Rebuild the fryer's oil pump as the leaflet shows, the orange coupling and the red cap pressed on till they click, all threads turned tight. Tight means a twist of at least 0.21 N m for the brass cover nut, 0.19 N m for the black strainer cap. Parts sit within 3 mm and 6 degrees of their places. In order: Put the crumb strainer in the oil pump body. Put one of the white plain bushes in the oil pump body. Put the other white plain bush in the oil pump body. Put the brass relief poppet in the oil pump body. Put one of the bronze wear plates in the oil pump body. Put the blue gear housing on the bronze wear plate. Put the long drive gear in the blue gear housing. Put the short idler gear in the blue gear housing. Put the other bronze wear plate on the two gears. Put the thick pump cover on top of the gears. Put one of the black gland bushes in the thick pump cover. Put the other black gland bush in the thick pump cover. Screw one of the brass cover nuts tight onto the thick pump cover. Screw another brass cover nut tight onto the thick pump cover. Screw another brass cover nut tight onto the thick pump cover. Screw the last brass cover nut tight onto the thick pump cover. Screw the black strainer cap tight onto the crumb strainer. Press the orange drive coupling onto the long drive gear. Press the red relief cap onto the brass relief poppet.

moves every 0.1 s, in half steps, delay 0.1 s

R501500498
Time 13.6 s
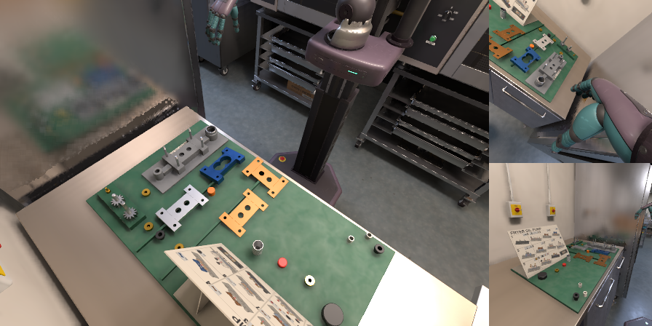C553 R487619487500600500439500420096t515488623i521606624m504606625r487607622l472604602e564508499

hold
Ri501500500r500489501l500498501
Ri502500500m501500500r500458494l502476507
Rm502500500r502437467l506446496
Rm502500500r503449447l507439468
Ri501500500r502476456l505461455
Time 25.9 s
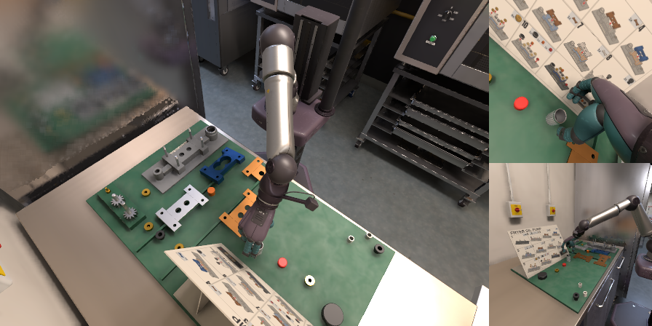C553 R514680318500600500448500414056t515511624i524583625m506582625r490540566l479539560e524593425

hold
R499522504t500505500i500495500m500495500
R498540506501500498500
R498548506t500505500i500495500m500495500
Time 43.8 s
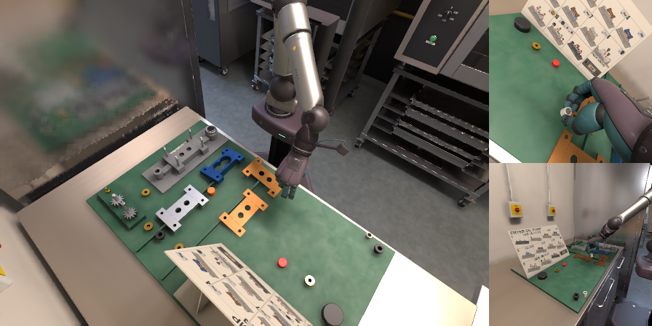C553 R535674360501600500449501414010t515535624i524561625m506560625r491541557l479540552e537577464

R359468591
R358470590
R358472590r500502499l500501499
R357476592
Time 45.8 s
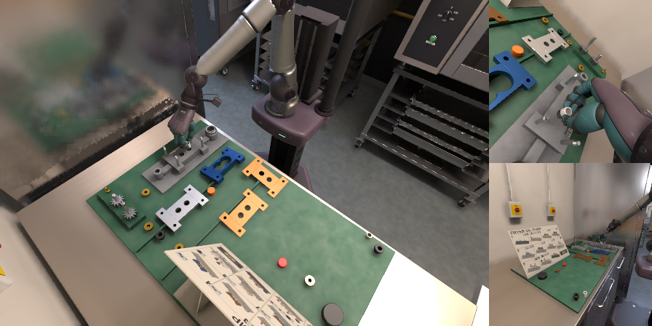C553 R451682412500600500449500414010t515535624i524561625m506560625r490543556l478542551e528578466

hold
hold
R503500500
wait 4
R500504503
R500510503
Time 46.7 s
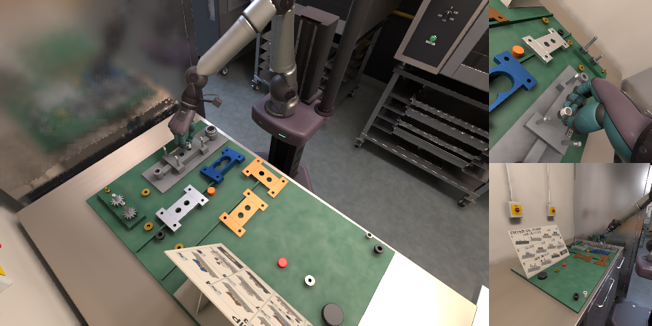C553 R452682412500600500449500414010t515535624i524561625m506560625r490543556l478542551e528578465

R500520503
R500526503
R500524503
R500516503
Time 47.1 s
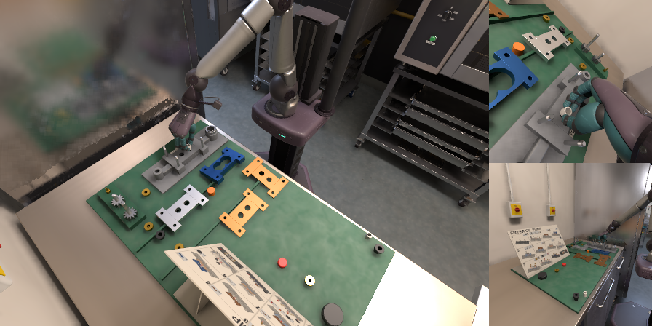C553 R452686412500600500449500414010t515535624i524561625m506560625r490543556l478542551e525578465

hold
Rt502509497
hold
R502500501
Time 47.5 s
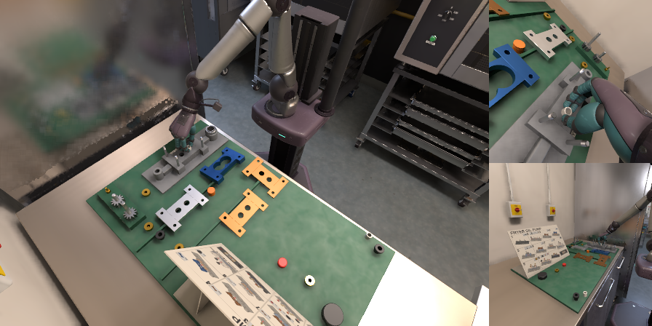C553 R452687412500600500449500414010t516535624i524561625m506560625r490543556l478542551e524578465

hold
hold
Rt501505499i500498500m500497499
R500498500t500500501i500499500m500499500
R500496500t500498500i500502500m500502500
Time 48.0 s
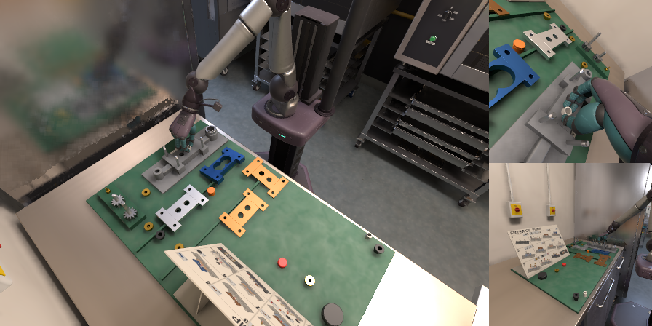C553 R452687412500600500449500414011t516534625i524562626m506560625r490543556l478542551e524578465

R502492501t500496500i500504500m500504500
R502472501t500489499i500511500m500511500r500499502l500499501
R504448495t500487500i500511500m500512500r500497503l501498505
R517428468t500491500i500506500m500508500r500498506l500499504
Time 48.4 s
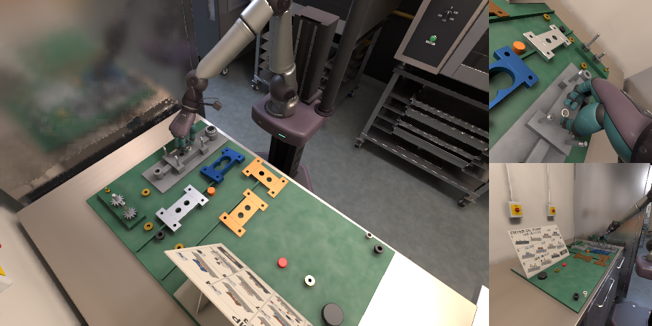C553 R452683411500600500449500414030t515525624i524571625m507570625r490542558l478540552e527578465

R537422438498502499500r500499504l501498504
R565438409l500499504
R590458392500504500500r500500502l501499504
R611480388500504500500r500500502l500501503
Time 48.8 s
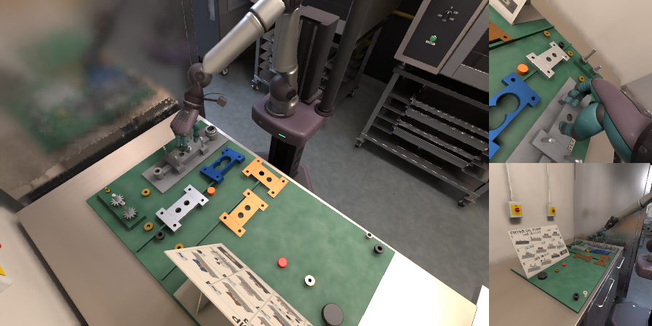C553 R460673399501600500448500415036t515521624i524572625m507573625r490540562l478539558e535577467

R623494392499506502500r500500502l501500502
R633502398r500500502
R637506403497506500500r500500502
R641510409r500500502
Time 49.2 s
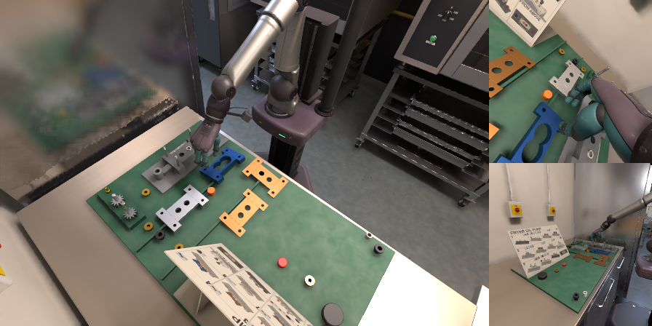C553 R481673382500600500445500416036t515521625i524572625m507573625r490540565l479539560e539576467

R642512413498506499500
R646514418
R646514421500506500500
R650514423
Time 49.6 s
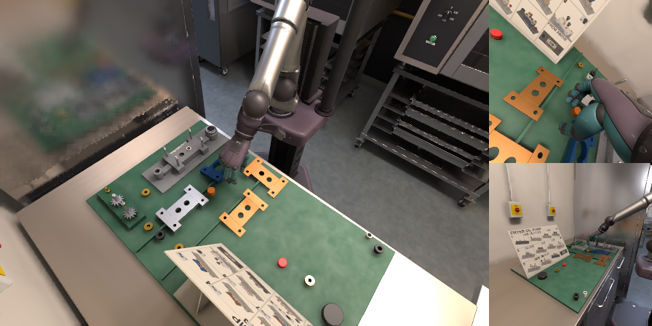C553 R504675368500600501443501418036t515521625i524572625m507573625r490540566l479539560e540577464

R650514426497506500500
R650516429497506500500
R651516431497506500500
R653516436498506499500
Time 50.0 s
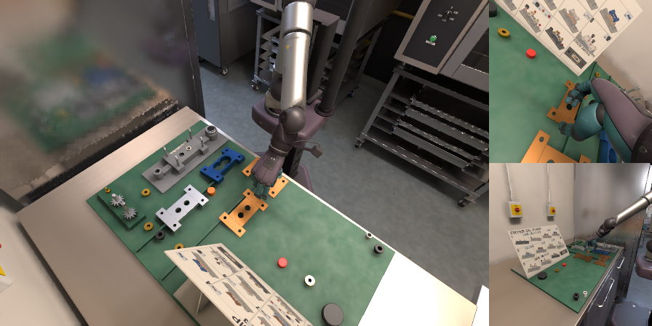C553 R528678356500600500441500419036t515521625i524572625m507573625r490540566l479539560e541578455

R654516437
R655516440498504499500
R656516441500504500500
R657516444500506500500e544536413
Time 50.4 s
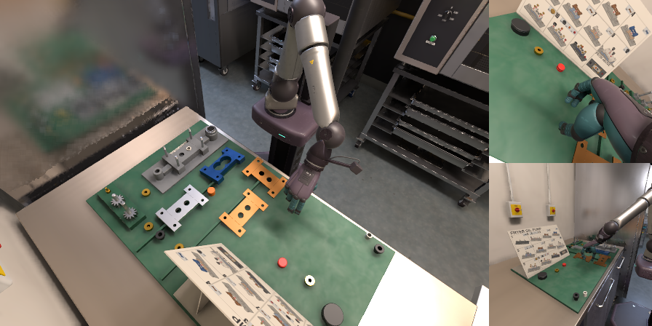C553 R554681346500600500439500421036t515521625i524572625m507573625r490540566l479539560e547582442

R657516446
R659518448498504499500
R657518449498504499500
R655520452498504499500
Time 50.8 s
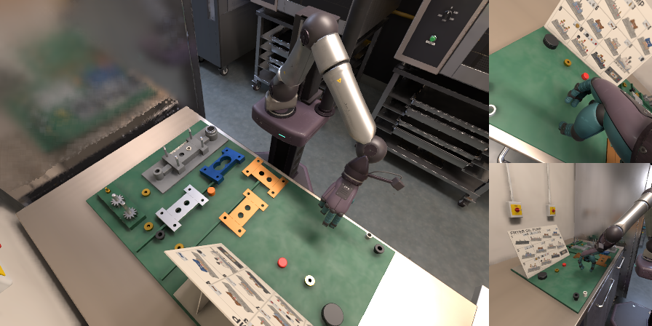C553 R579684337500600500437500422036t515521625i524572625m507573625r490540566l479539560e556589428

R647520456498504499500
R624520466500504500500
R595518475
R558512487
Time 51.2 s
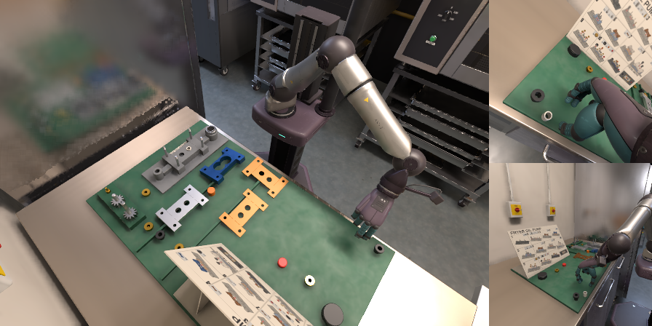C553 R600687330500600500435500424036t515521625i524572625m507573625r490540566l479539560e567599418

R529506495
hold
hold
hold
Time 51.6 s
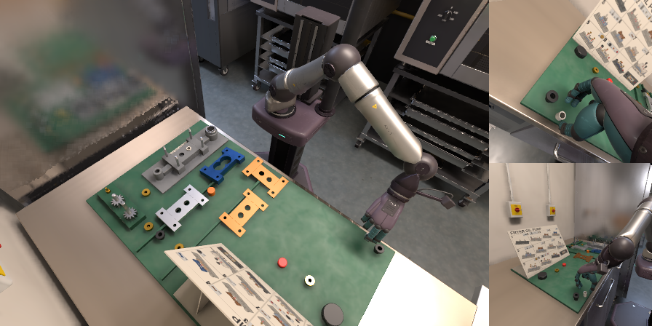C553 R604688330500600500435500424036t515521625i524572625m507573625r490540566l479539560e570601417

R498516503498500499500t500505500i500495500m500495500
R495534506498502499500
R494542508t499505500i500495500m500495500
R498536506t499505500i500494500m500495500
R499522504t500504500i500495500m500495500
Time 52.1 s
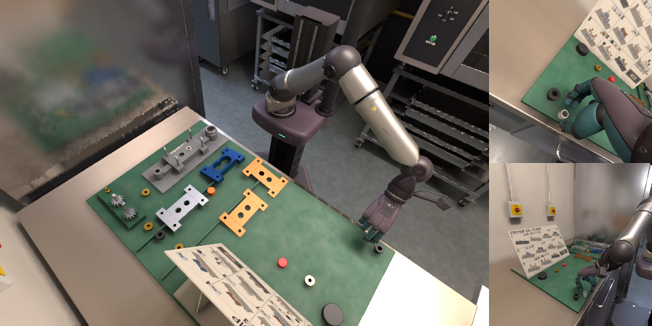C553 R604693330500600500434500424026t515526625i524567625m506567625r490540566l479539560e571602416

Rt500505500i500494500m500495500
R499504502t500505500i500494500m500495500
Ri500494500m500495500
Rt500505500i499494500m500495500
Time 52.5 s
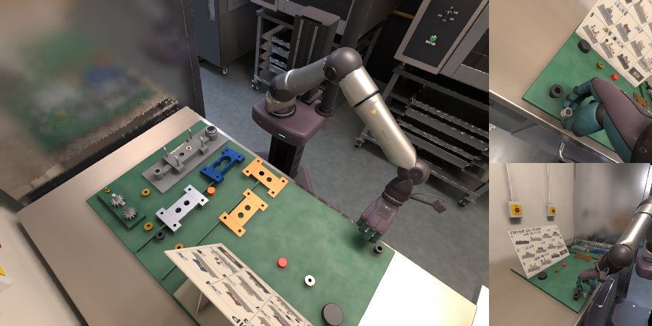C553 R604695330500600500434500425014t515532625i524560626m506561625r490540566l479539560e571603416

Rt500502499i499498499m500499499
Rt501507498i499497499m500498499r500500499l500501499
R498496503t501511496i499496498m499496498r500500497l500500497
R490486507500502500500t501508498i499497499m500497499l501500497
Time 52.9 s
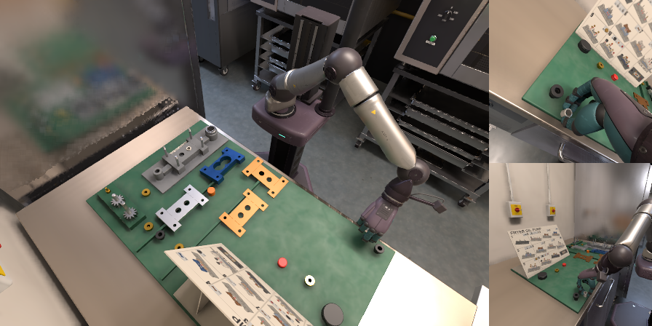C553 R604695330500600500434500425012t515533624i524558626m507560625r490540565l479539559e571603416

R476474515500504500500r500500497l501500497
R445468529500512500500r500500497l501500497
R414466543500522500500e458456536
R385470558500530500500r500500497l500500498e449450544
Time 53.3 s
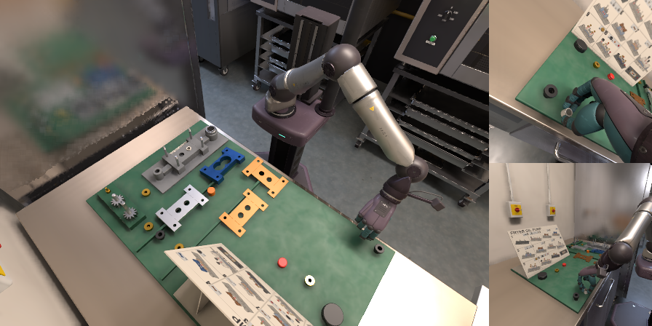C553 R598692333500600500432500427011t515533624i524558626m507560625r490540561l479539555e567598419

R367472565500534500500
R358474570500536500500
R357476572500538500500t500508498i499496498m499496498r499501498l500501499
R354478572502538501500t500509497i499495498l500501498
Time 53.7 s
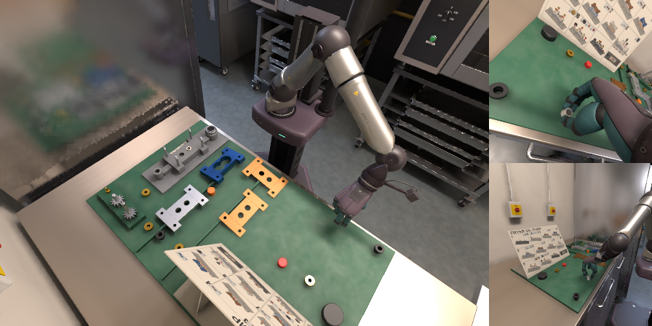C553 R577688342501600499419500441011t515533624i524558626m507560625r490540559l479539554e558589429

R354480572502538501500
R354482572502538501500t501509497m500496498r500501498l500501499
R356484573500538500500l500501499
R354484575500538500500r500501499
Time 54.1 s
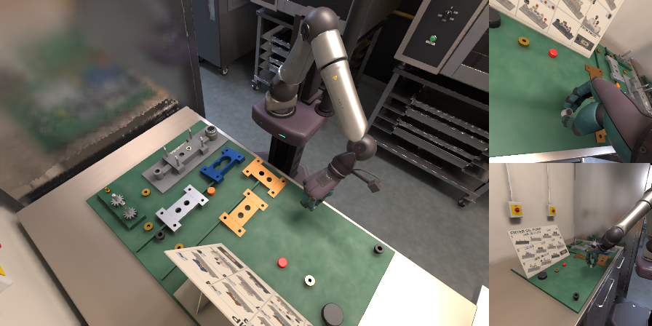C553 R554685353500600499409500459010t514534624i523558625m506560625r490541557l478541552e551583438

R353484574502538501500t501507498i500496499r500502499l500501499
R353484574502538501500t501506499i500497499m500497499r500501500
R354486572502538501500
R356486573500538500500t501507498l501500501
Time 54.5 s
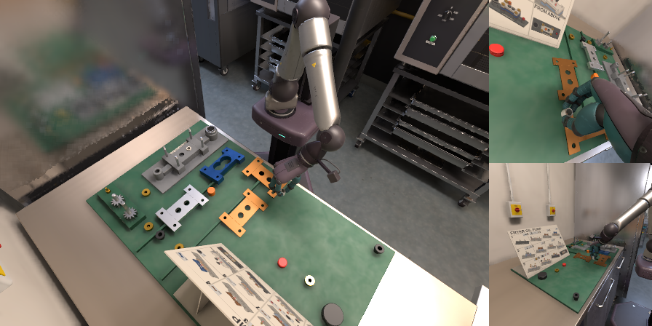C553 R530682365500600499402500480011t514533624i524558625m506560625r490543556l478542551e546580447

R356486573500538500500t501508498
R356488573500538500500
R353490574502538501500i499496499m500496498
R353490574500536503500
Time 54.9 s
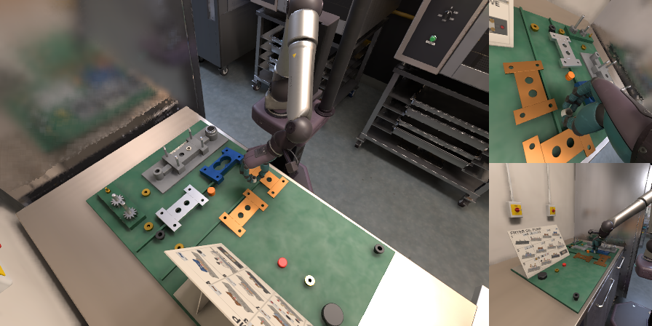C553 R506680376501600499400501501010t514534624i524558625m506560625r490543557l478542552e543579452

R353490574500536503500
R356492573499538502500
R356494573500538500500l500500499
R354496575500538500500r500501499
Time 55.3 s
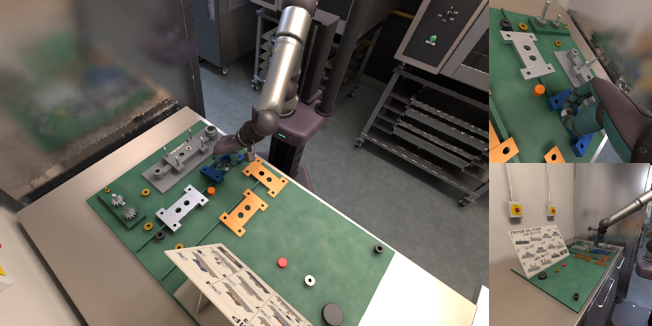C553 R483679387500600499402500521010t514534624i524558625m506560625r490543557l478542552e539579451

R353498574500536500500
R358500570500536503500
R368506567500534503500
R391514557500528503500
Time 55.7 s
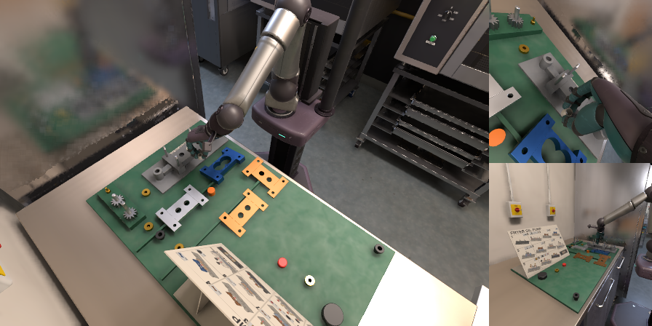C553 R459679398500600500409500541010t514534624i524558625m506560625r490543556l478542551e533581446

R418518545500520500500t502509497
R451514528500512500500
R476508515
Ri499495498m500495498
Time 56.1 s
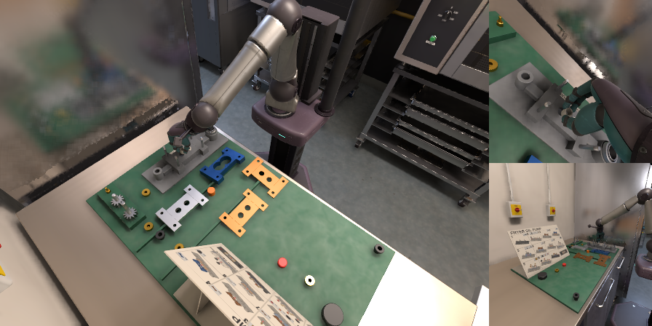C553 R446682404500600500414500551010t515534624i524558625m506560625r490543556l478542551e529583441

Rt500505499i499497499m500497499
Rr500499501l500500501
hold
R499502502t501506498
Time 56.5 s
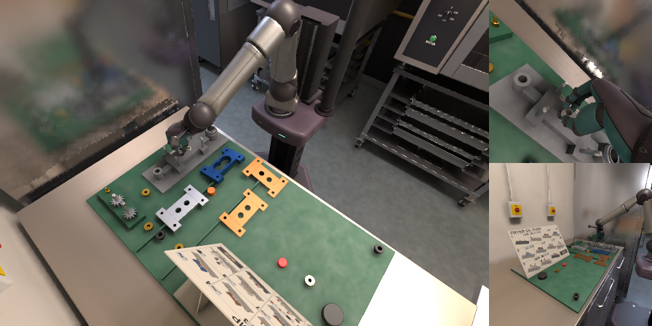C553 R446682404500600500414500551011t515533624i524558625m506560625r490543556l478542551e529583441

R499506502
R499514502
R500522500
R500524500
